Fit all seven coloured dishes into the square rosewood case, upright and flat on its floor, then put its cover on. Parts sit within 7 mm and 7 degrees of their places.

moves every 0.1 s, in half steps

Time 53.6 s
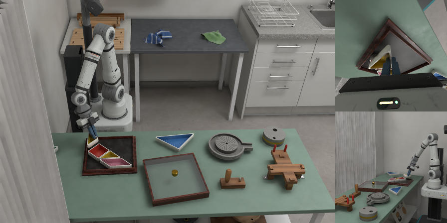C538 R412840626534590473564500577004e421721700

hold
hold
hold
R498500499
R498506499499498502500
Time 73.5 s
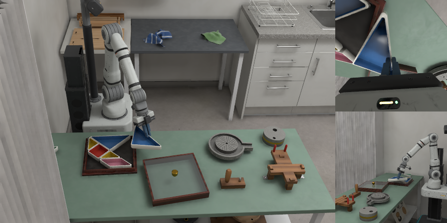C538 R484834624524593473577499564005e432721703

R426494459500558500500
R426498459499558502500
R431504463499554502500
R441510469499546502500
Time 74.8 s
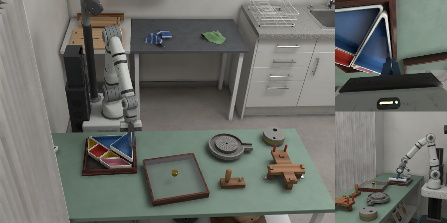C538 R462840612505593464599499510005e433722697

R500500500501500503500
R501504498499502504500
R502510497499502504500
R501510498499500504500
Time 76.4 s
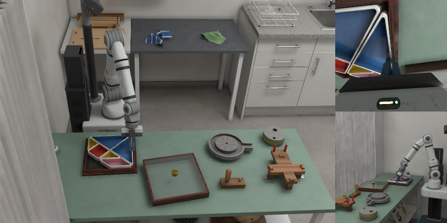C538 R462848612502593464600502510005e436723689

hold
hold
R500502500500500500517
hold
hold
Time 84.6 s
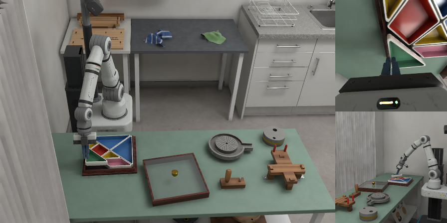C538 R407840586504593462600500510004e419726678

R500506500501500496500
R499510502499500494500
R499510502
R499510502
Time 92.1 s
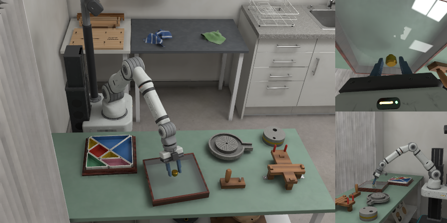C538 R520845567520591463589499546044e463745656

R500500500500500500460
R500500500500500500460
R500500500500500500460
R500498500500500500460
hold
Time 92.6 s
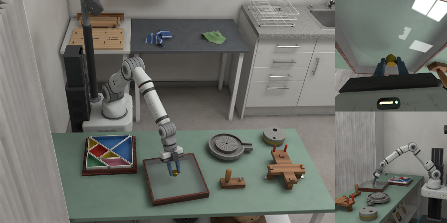C538 R520845567520591463589499547031e463745656

hold
R500490500
R499474502
R492448504
R478426511
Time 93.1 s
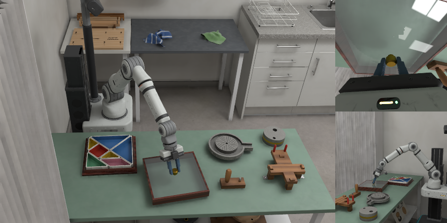C538 R520841567520591464588499547031e462744657

R457422521
R433436534498502499500
R415458544500504500500
R401478549500506500500
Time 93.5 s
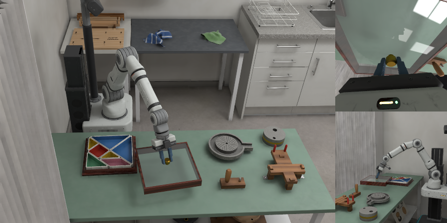C538 R508829573520591463589499546031e452735667

R400492551
R397496551500504500500
R397496551501506503500
R397496551
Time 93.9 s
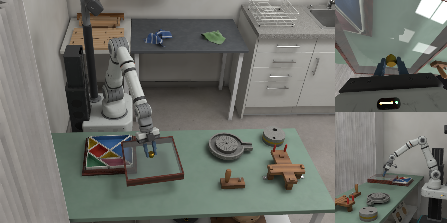C538 R487828583519591462590499543031e442727678

R398496554500504500500
R397494551500504500500
R397494551500506500500
R400494551502506501500
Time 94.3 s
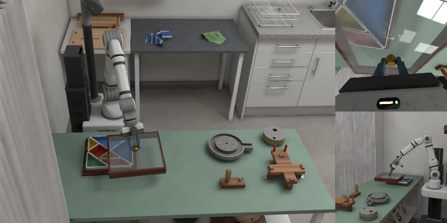C538 R467828593518591462592499540031e433723690

R399496552500506500500
R397496551
R404498548499504502500
R412500544502504501500
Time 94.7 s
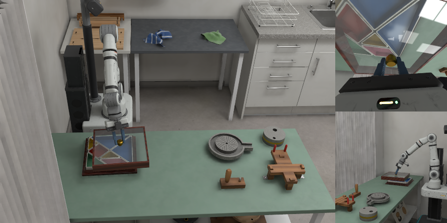C538 R447828602517590461593499538031e428721701

R428506535502504501500
R442514528500504500500
R463518518
R482516509
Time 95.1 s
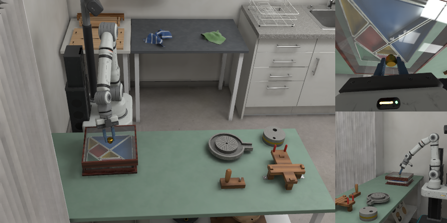C538 R435830608516590460594499535031e426721706

R493510503
R500504500
R500500500
hold
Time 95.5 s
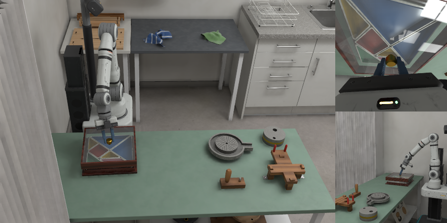C538 R434832609516591461594499535031e426721704

hold
hold
hold
R499500502
R499506502
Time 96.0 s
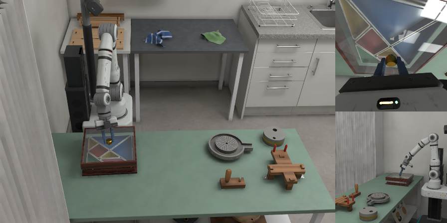C538 R434833608516591461594499535031e426721704

R501510503500502500500
R501510503
R501508503
R500508500
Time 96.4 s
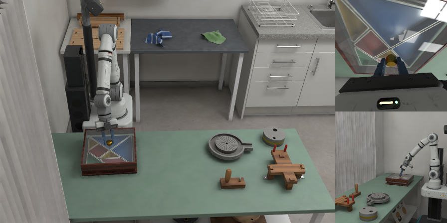C538 R434836609515591461594499534031e426721702

R500508500
R500508500
R499508502
R499508502
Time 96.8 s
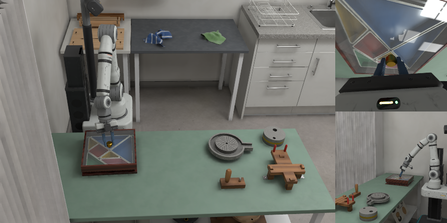C538 R434838609515591461594499534031e426721700

R499508502
R500508500
R500508500
R500508500
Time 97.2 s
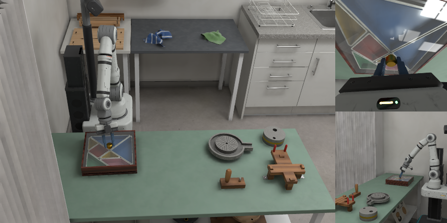C538 R434840608515591461594499534031e426721698

R499508502
R499508502
hold
hold
R500496500
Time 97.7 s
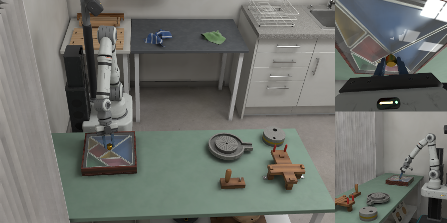C538 R434842608515591460594499534031e426722697

hold
hold
hold
R500500500500500500529
hold
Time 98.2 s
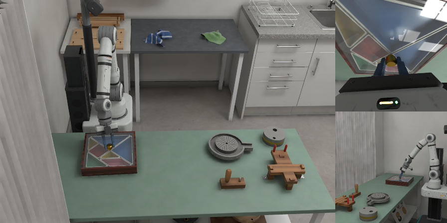C538 R434842608515591461594499534031e426722696

hold
hold
hold
hold
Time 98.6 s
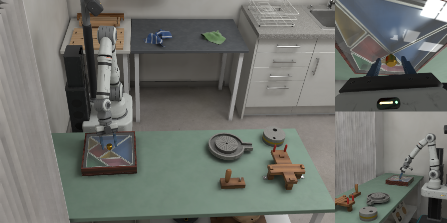C538 R434842608515591461594499534060e426722696

hold
R500490500
R502476501
R499452504
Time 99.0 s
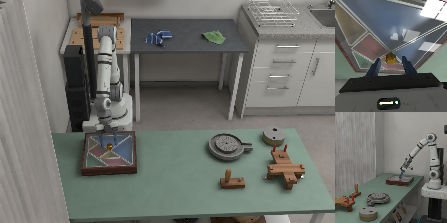C538 R434839609515591461594499534060e426721698

R500432507
R498416513502500501500
R499410519
R499412523503500502500
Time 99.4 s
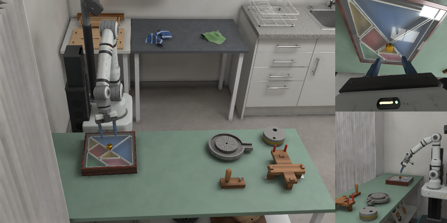C538 R433822611515591461594499534060e427721712

R499420523
R498436521503500502500
R499448516
R499462512503500499500
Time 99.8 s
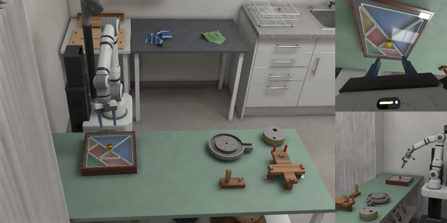C538 R433810615514592463594500534060e427721723

R500474507
R499488504
hold
hold
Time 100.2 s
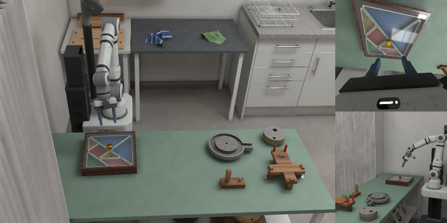C538 R433807616514592463594499534060e427722725

hold
hold
hold
hold
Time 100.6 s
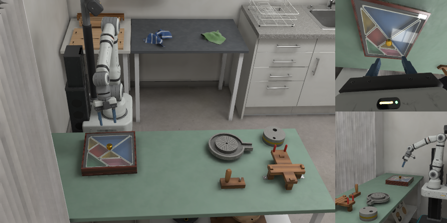C538 R433807616514592463594499534060e427722725

hold
hold
hold
hold
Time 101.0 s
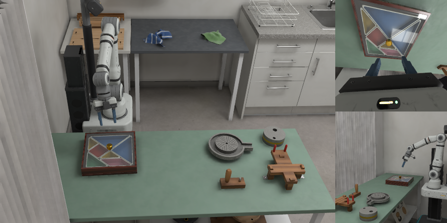C538 R433807616514592463594499534060e427722725

done
